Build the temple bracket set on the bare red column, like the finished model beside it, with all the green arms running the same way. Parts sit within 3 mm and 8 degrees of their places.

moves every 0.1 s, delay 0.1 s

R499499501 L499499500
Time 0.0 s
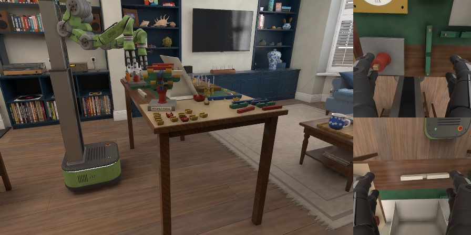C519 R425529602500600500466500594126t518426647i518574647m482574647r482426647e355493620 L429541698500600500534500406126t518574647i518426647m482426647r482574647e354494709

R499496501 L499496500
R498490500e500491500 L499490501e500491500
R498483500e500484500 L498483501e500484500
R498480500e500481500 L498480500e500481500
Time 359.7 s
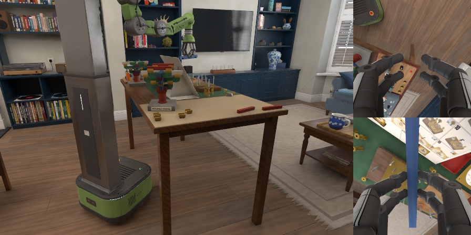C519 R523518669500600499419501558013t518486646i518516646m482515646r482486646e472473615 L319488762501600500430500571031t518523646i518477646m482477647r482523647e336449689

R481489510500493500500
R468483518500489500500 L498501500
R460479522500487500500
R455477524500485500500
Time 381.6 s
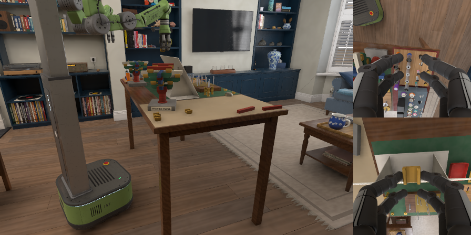C519 R476505635500600499468501595027t518478647i518521647m482517646r482483646e426466581 L349488760501600500459500591031t518523646i518477646m482477647r482523647e340449687

R457504538501499500500t500504499i500493498m500498500r500502500e486501517
R457505537t500507498i500490497m500495499r500505498e487503518
R456505537t500508498i500488496m500493498r500507498
R456506538i500489496m500495498r500505498
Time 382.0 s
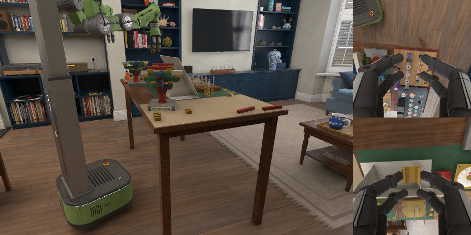C519 R461507651500600499467501595026t518479647i518520647m482515645r482485645e422466587 L349488760501600500459500591031t518523646i518477646m482477647r482523647e340449687

R457508538t500506498i500491497m500499499r500501499
R457510537t500505499i500493498m500503501r500497501
R457511537t500504499i500495499m500505502r500496502
R458512538t500503499r500496502
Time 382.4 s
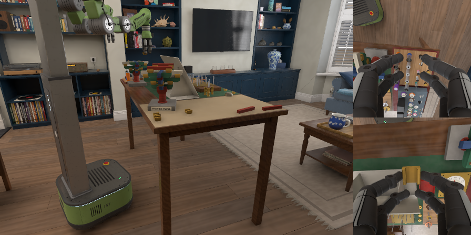C519 R440512671500600499467501595026t518478647i518520647m482514645r482486645e415469601 L349488760501600500459500591031t518523646i518477646m482477647r482523647e340449686

R459513538i500496499m500503501r500497501
R460514537t500503499m500502501r500497501
R463513534i500496499m500502500
R468511530i500495498m500501500r500499500
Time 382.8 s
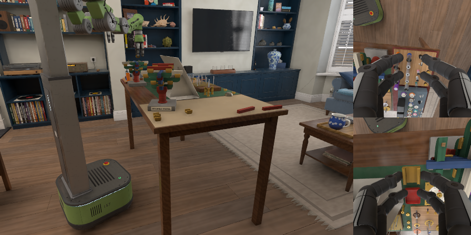C519 R423518688500600499467501595027t518478647i518521647m482517646r482483646e408468614 L349488760501600500459500591031t518523646i518477646m482477647r482523647e340449686

R474508523t500504499m500499499r500501499
R482505516t500505499i500494498r500502499
R490502508t500506498i500492498m500497499r500503499
R497500502t500507498i500491497m500496499r500504499
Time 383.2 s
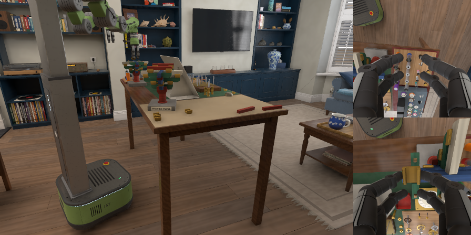C519 R415521697500600499467501595026t518478647i518521647m482516645r482484645e405464620 L349488760501600500459500591031t518523646i518477646m482477647r482523647e340449686

R500499498501499500500
Rt500506498r500502499
Rt500505498i500492498m500501500r500499500
R502499498498500506500t500504499i500494499m500502501r500498501
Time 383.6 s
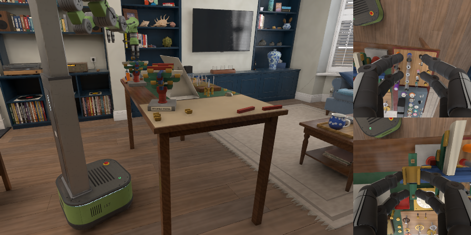C519 R415521697500600500467500594026t518479647i518520646m482513644r482487644e405465620 L349488760501600500459500591031t518523646i518477646m482477647r482523647e340449686

R505498499494500515500m500503501r500497501
R508497499493500518500i500493498m500501500r500499500
R506497498496500512500
Ri500494498r500499500
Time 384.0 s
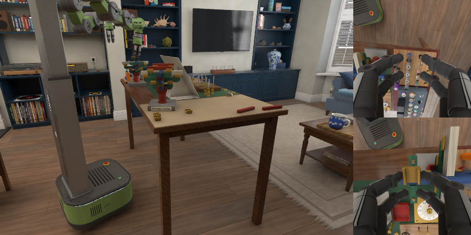C519 R417520698480598493467500594026t518478647i518520647m482515645r482485645e413454626 L349488760501600500459500591031t518523646i518477646m482477647r482523647e340449686

R499498496r500499500
Ri500493498r500500501
R496499495t500505498m500499500r500501500
R492501493i500492498
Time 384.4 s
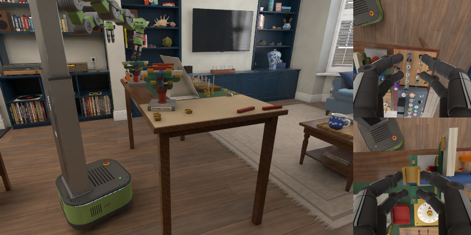C519 R416520697479598493467500594026t518478647i518520647m482515645r482485645e412455626 L349488760501600500459500591031t518523646i518477646m482477647r482523647e340449686

R489504491i500493498
R489506491i500492498
R491505492t500506499m500499500r500502500
R494505494500500499500i500491497r500502499
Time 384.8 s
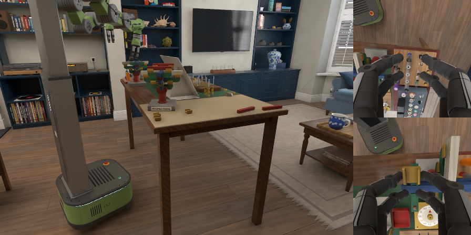C519 R411523695480598493467500594026t518478647i518520647m482514645r482486645e410461623 L349488760501600500459500591031t518523646i518477646m482477647r482523647e340449686

R497504496
R498504497t500505499i500493498m500501501r500499500
R499504497t500504499i500494499m500502501r500497501
Rt500503499i500496499m500503501r500496501
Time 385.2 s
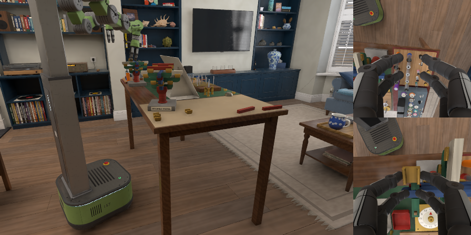C519 R410525695481598493467500594026t518478647i518520647m482514645r482486645e409462622 L349488760501600500459500591031t518523646i518477646m482477647r482523647e340449686

Rm500503501r500496501
Ri500496499m500503501
Rt500503499i500497499r500498501
Ri500496499m500501500
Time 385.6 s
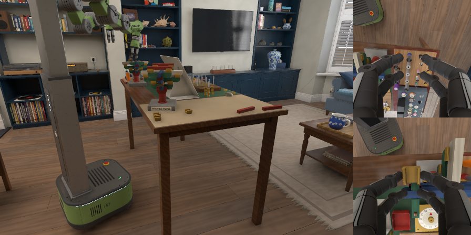C519 R411525695480598493467500594027t518478647i518521647m482517646r482483646e409462622 L349488760501600500459500591031t518523646i518477646m482477647r482523647e340449686

Rr500501500
R500499496i500495499
R500498495t500504499m500499500
hold
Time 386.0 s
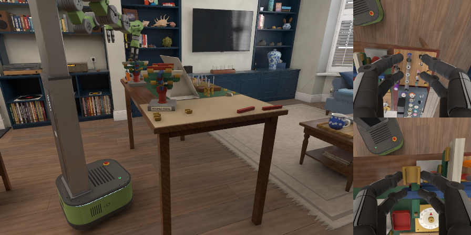C519 R410525694480598493467500594027t518478647i518521647m482517646r482483646e409463622 L349488760501600500459500591031t518523646i518477646m482477647r482523647e340449686

Ri500494498
Rt500503499i500495498
Rm500501500r500499500
R500499498t500502499i500497499m500502500r500498500
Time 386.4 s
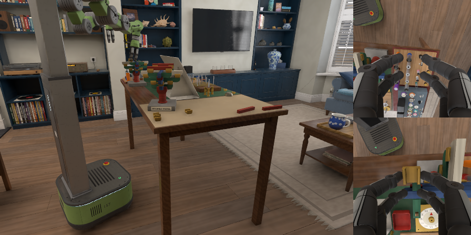C519 R410525694480598493467500594027t518478647i518521647m482516646r482483646e409463622 L349488760501600500459500591031t518523646i518477646m482477647r482523647e340449686

R500499499t500503499i500496499r500499500
R500499499t500504499i500495499m500499500r500501500
Rt500507498i500491497m500495498r500505498
Rt500503499i500495499m500497499r500503499
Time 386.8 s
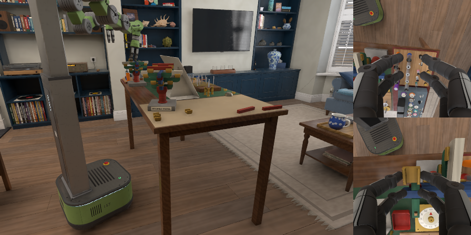C519 R411525694480598493467500594026t518478647i518521647m482517646r482483646e409463622 L349488760501600500459500591031t518523646i518477646m482477647r482523647e340449686

Rt500499500i500500499m500501500r500499500
Rt500498500i500501500m500504501r500496501
Rt500498500i500502500m500505501r500495501
Rt500498500i500503500m500505501r500495501
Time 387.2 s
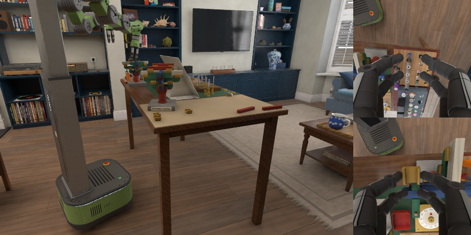C519 R411525694480598493467500594030t518476647i518522647m482518646r482482645e409463622 L349488760501600500459500591031t518523646i518477646m482477647r482523647e340449686

Rt500497500i500503500m500505500r500495500
Rt500494500i500507500m500510501r500491501
Rm500509500r500492500
hold
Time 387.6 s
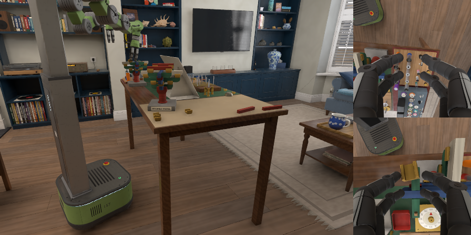C519 R411525694480598493467500594040t518471647i518527647m482526647r482474646e409463622 L349488760501600500459500591031t518523646i518477646m482477647r482523647e340449686

Rr500496500
hold
hold
hold
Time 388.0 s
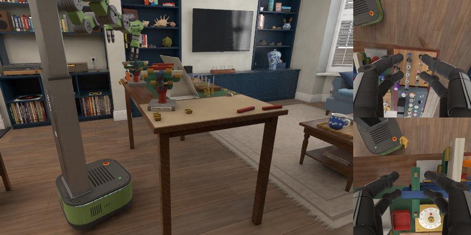C519 R411525694480598493467500594044t518470647i518529647m482529646r482471646e409463622 L349488760501600500459500591031t518523646i518477646m482477647r482523647e340449686

hold
hold
hold
hold
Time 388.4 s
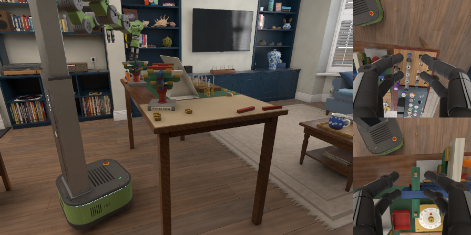C519 R411525694480598493467500594044t518470647i518529647m482529646r482471646e409463622 L349488760501600500459500591031t518523646i518477646m482477647r482523647e340449686

hold
hold
hold
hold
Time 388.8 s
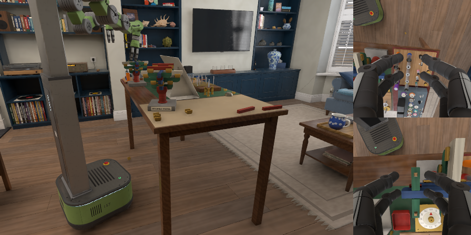C519 R411525694480598493467500594044t518470647i518529647m482529646r482471646e409463622 L349488760501600500459500591031t518523646i518477646m482477647r482523647e340449686

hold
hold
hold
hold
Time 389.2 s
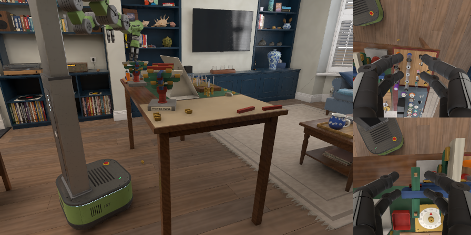C519 R411525694480598493467500594044t518470647i518529647m482529646r482471646e409463622 L349488760501600500459500591031t518523646i518477646m482477647r482523647e340449686

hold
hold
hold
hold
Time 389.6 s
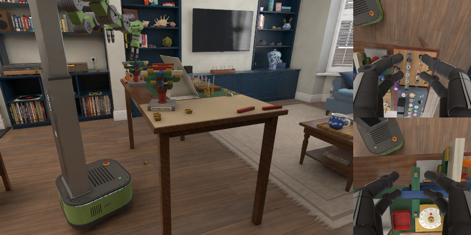C519 R411525694480598493467500594044t518470647i518529647m482529646r482471646e409463622 L349488760501600500459500591031t518523646i518477646m482477647r482523647e340449686

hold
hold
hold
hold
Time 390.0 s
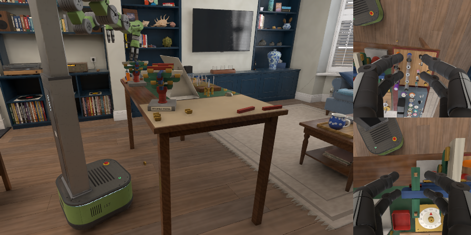C519 R411525694480598493467500594044t518470647i518529647m482529646r482471646e409463622 L349488760501600500459500591031t518523646i518477646m482477647r482523647e340449686

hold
R500490496501500497500
R500480494503501493500
R501472486504503491500
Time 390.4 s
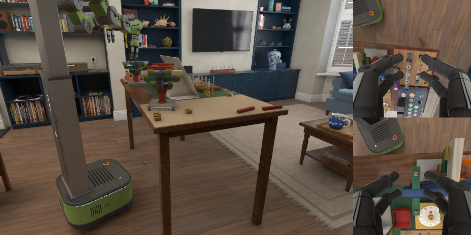C519 R411521694485599495467500594044t518470647i518529647m482529646r482471646e408464620 L349488760501600500459501591031t518523646i518477646m482477647r482523647e340449686

R502469475503506491500t500501500r500500501e492506477
R504471462502511491500e492507468
R506476453502514492500e493506461
R506484453501514495500r500501500e496500461
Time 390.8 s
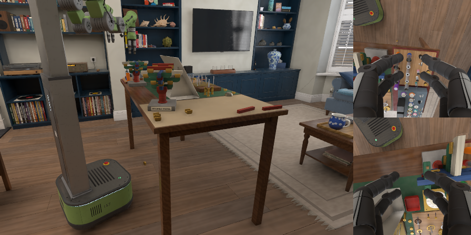C519 R412510683497600500479499598043t518471647i518529647m482529646r482470647e404467610 L349488760501600500459501591031t518523646i518477646m482477647r482523647e340449686

R506488460499512498500e499492468
R505494469498509500500e500492477
R504497479498506500500e501492485
R502499489
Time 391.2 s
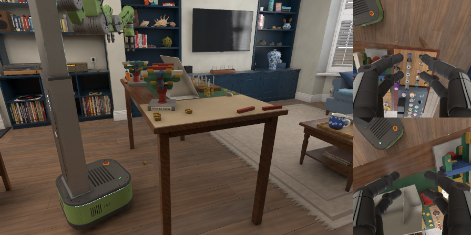C519 R414506667500600501494499600043t518471647i518529647m482529646r482471647e403467595 L349488760501600500459500591031t518523646i518477646m482477647r482523647e340449687

R500499496499501500500
hold
hold
B500501501
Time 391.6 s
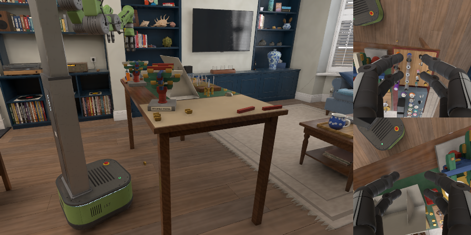C519 R414506666500600500496500600043t518471647i518529647m482529646r482471647e403466592 L349488760501600500459500591031t518523646i518477646m482477647r482523647e340449687

B501505509
B503512522
B505521538
B507530552
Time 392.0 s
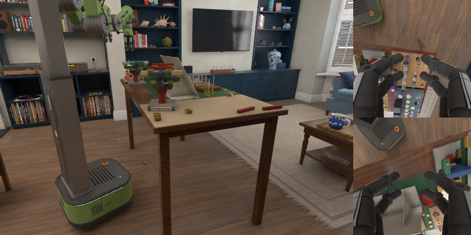C519 R407505673499600501490499599043t518471647i518529647m482529646r482471647e399466600 L336487762500600500453500588031t518523646i518477646m482477647r482523647e330449690

B508536562
B508539568
B508540571
B508539568
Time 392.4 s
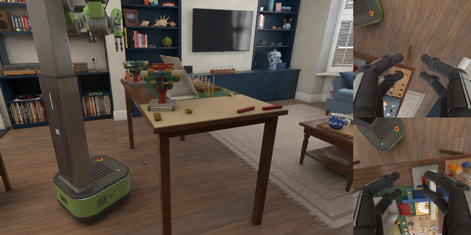C519 R376506699500600499470500595043t518471647i518529647m482529646r482471647e384466624 L288489773501600500436501577031t518523646i518477646m482477647r482523647e299449699

B507535562
B506530553
B504522541
B503514526
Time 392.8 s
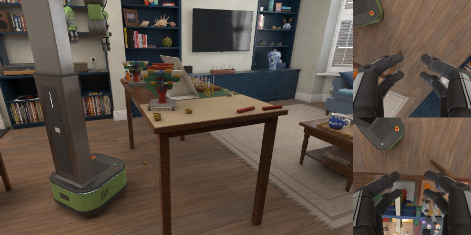C519 R348506713500600500455500589043t518471647i518529647m482529646r482471647e369466640 L250489771501600500425501566031t518523646i518477646m482477647r482523647e273449700

hold
hold
hold
hold
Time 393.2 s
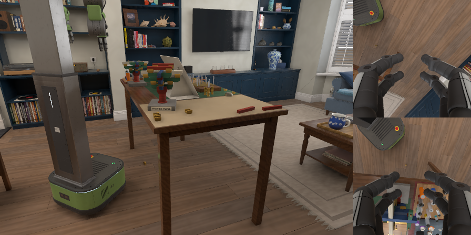C519 R346506713500600500454500589043t518471647i518529647m482529646r482471647e367466642 L247488771501600500424500565031t518523646i518477646m482477647r482523647e270449700

hold
hold
hold
hold
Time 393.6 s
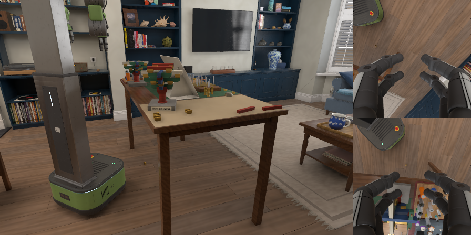C519 R345506714500600500454500589043t518471647i518529647m482529646r482471647e367466643 L246488771501600500424501565031t518523646i518477646m482477647r482523647e270449701

hold
hold
L502498497
R500501498 L500501498
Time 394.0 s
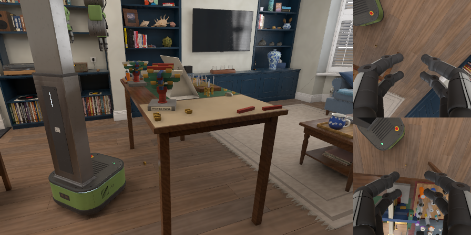C519 R346506714500600500454500589043t518471647i518529647m482529646r482471647e367466642 L247488771501600500424500565031t518523646i518477646m482477647r482523647e270449700

R499505499e499505502 L499504499e499505502
R499508499e499509502 L499508499e499509502
R500511499e500512502 L500511498e500512501
R501513498e500514502 L501513498e500515501
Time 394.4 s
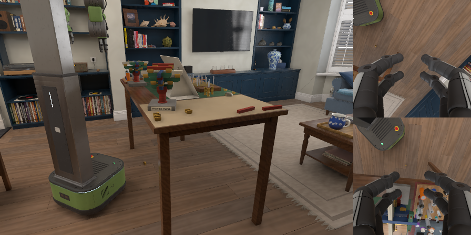C519 R345509714500600500454500589043t518471647i518529647m482529646r482471647e367469643 L246492771501600500424501565031t518523646i518477646m482477647r482523647e270453701

R502517498e500517501 L502515498e500517501
R502520498e500520501 L502518498e500520502
R501522498e499522502 L501522498e500523501
R500525498e499525502 L500525498e499525501
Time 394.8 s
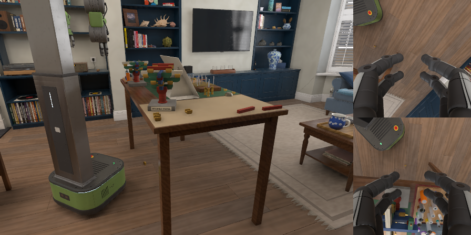C519 R346517714500600500454500589043t518471647i518529647m482529646r482471647e367475642 L246499771501600500424500565031t518523646i518477646m482477647r482523647e270459701

R500524499e499524502 L500523498e499524501
R500522499e499522502 L501521499e500523502
R501521498e500521502 L501520499e500522502
R501521498e500521501 L501520498e500521501
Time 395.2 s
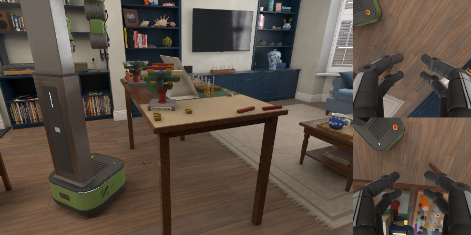C519 R345529714500600500454500589043t518471647i518529647m482529646r482471647e367488642 L246511771501600500424500565031t518523646i518477646m482477647r482523647e270471701

R501520498e499521502 L501519497e500521501
R501520498e499521502 L501520498e499522501
R500521498e499521502 L500521498e499522502
R500520499e499520502 L500519499e499520502
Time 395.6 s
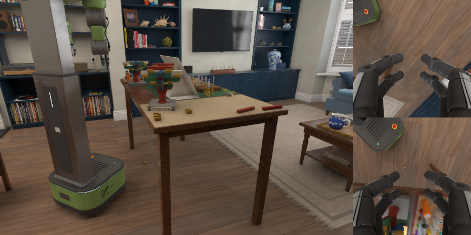C519 R346538714500600500454500589043t518471647i518529647m482529646r482471647e367497642 L246520771501600500424500565031t518523646i518477646m482477647r482523647e270481701

R501520499e499521502 L501519498e500521501
R501519499e500520502 L501519498e500520501
R501519498e500520501 L501519498e500520501
R501519498e499519501 L501518499e499519502
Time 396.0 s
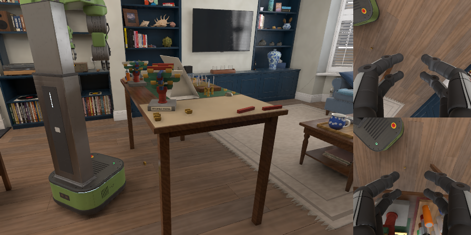C519 R346547714500600500454500589043t518471647i518529647m482529646r482471647e367506642 L246529771501600500424500565031t518523646i518477646m482477647r482523647e270490700

R500519498e499519501 L501518498e499520502
R500519499e499520502 L500518498e499520501
R501519499e499520502 L500519498e499520501
R501519499e500519501 L501518499e500520501
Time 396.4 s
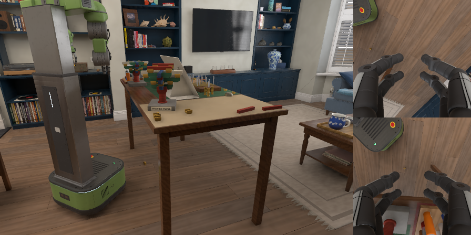C519 R346555714500600500454500589043t518471647i518529647m482529646r482471647e367515643 L246538771501600500424500565031t518523646i518477646m482477647r482523647e270498700

R501519498e500519501 L501518499e500520502
R501519498e499520501 L501518498e500520501
R500518499e499520502 L501519498e500520501
R500518499e499519502 L500519498e499519501
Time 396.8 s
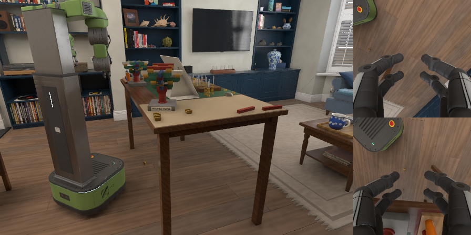C519 R346563714500600500454500589043t518471647i518529647m482529646r482471647e367521642 L246545771501600500424500565031t518523646i518477646m482477647r482523647e270505701

R500517499e499518501 L500516499e499518502
R501517498e500518501 L501516499e500518502
R501518498e500518501 L501517498e500518501
R501517499e500517501 L501516498e500517501
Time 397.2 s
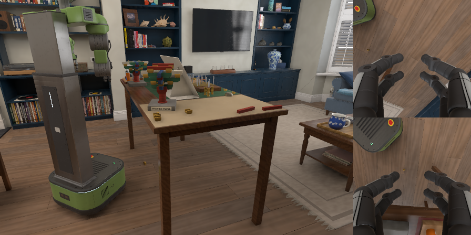C519 R346572714500600500454500589043t518471647i518529647m482529646r482471647e367531642 L246554771501600500424500565031t518523646i518477646m482477647r482523647e270515701

R500516499e499517502 L500516498e499517501
R500516499e499517502 L500517499e500518501
R500517499e500518501 L501517499e500518501
R501517499e500517501 L501515499e500518501
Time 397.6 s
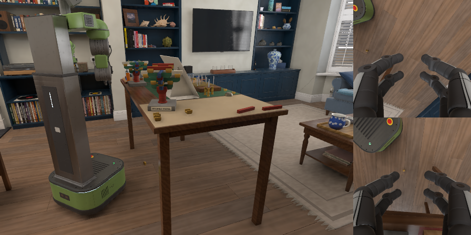C519 R345579714500600500454500589043t518471647i518529647m482529646r482471647e367539643 L246562771501600500424500564031t518523646i518477646m482477647r482523647e270522701

R501516498e500517501 L501515498e500518501
R501516498e500517501 L500515498e499517501
R500515499e499516501 L500515498e499516501
R500515499e499515502 L501515499e500516501
